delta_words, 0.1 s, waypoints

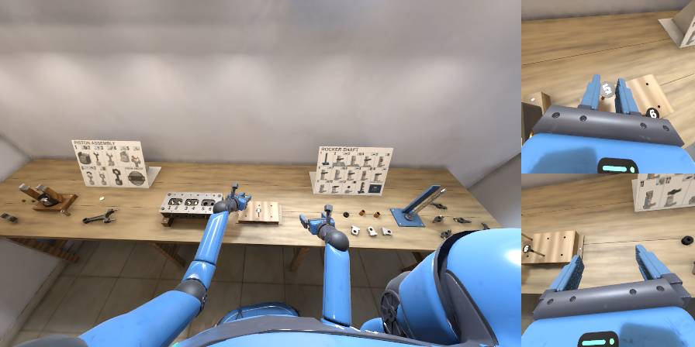R 242 738 392, -7 65 76, 100 0 10, 94. L -77 779 535, 38 60 71, 88 0 -47, 29. Base. Camera 906, 0 74 67, 100 0 0

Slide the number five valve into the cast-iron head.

R right 0 L left 1 up 38 near 1 tipaway 0 close 9 B500500500
